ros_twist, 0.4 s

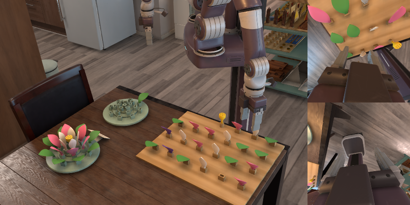R 321 -136 212, 0 0 -100, 0 -100 0, 94. L -49 508 129, 1 -1 -100, 34 -94 2, 62. Base. Camera 239 1498 872, 5 -84 -54, -100 -1 -7

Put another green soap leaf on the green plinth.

right_twist: {linear: {x: -0.001, y: 0.000, z: 0.000}, angular: {x: 0.00, y: 0.00, z: 0.00}}
right_gripper: {position: 0.094}
left_twist: {linear: {x: -0.151, y: 0.023, z: -0.013}, angular: {x: 0.01, y: 0.01, z: 1.15}}
left_gripper: {position: 0.062}
cmd_vel: {linear: {x: 0.000, y: 0.000}, angular: {z: 0.000}}
